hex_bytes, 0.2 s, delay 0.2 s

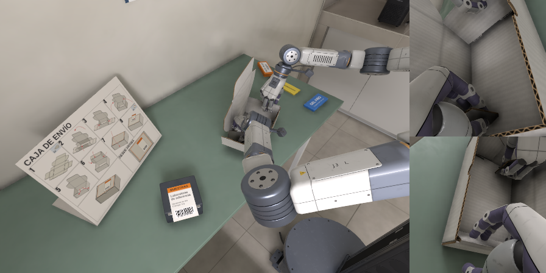R 298 694 801, 16 97 17, -68 23 -69, 38, tips 15 24 123, 25 73 125, 6 82 125, -10 40 65, -21 39 59. L 146 733 646, -22 97 5, -12 3 -99, 0, tips 14 -37 123, 22 -50 123, 5 -48 122, -10 -44 55, -22 -42 50. Base. Camera 764, 0 75 66, 100 0 0

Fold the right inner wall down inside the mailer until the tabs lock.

80782D80F8777F9804A25800800800800800800800800800800800800800800800800800800800800800FFF800800800800800800800800800800800800800800800800800800
